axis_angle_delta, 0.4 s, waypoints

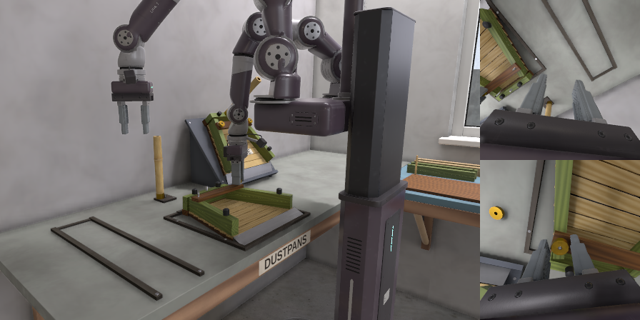R 282 85 90, -1 0 -100, -45 89 0, 35. L 333 435 289, 1 -1 -100, 71 70 0, 43. Base. Camera -456 922 388, 64 -74 -20, -75 -66 0

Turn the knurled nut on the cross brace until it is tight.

right position: 0.0 0.1 0.0; rotation: 0.01 0.01 1.00 52.3
left position: -0.1 0.1 0.0
base: 0.0 0.0 0.0
